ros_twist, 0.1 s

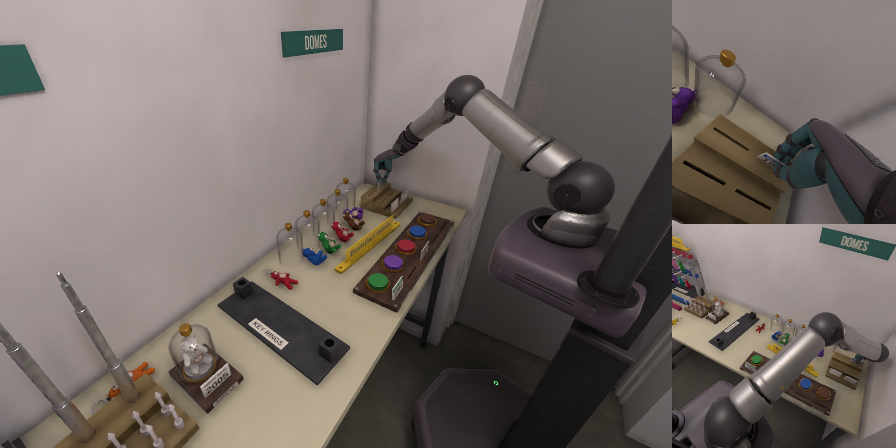R 732 -175 939, 0 0 -100, 97 25 0, 1, tips 15 37 125, 24 53 126, 7 53 126, -10 40 66, -22 39 60. Base. Camera -43 797 1499, 62 -57 -54, -68 -73 0

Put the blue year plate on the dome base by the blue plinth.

twist: {linear: {x: 0.002, y: 0.000, z: 0.062}, angular: {x: 0.00, y: 0.00, z: 0.00}}
gripper: {position: 0.000}
thumb: {thumb_x: 0.029, thumb_y: 0.200, thumb_z: -0.107}
index: {index_x: -0.028, index_y: -0.101, index_z: -0.047}
middle: {middle_x: -0.009, middle_y: -0.096, middle_z: -0.057}
ring: {ring_x: 0.000, ring_y: 0.000, ring_z: -0.022}
little: {little_x: 0.004, little_y: 0.000, little_z: -0.016}
cmd_vel: {linear: {x: 0.000, y: 0.000}, angular: {z: 0.00}}
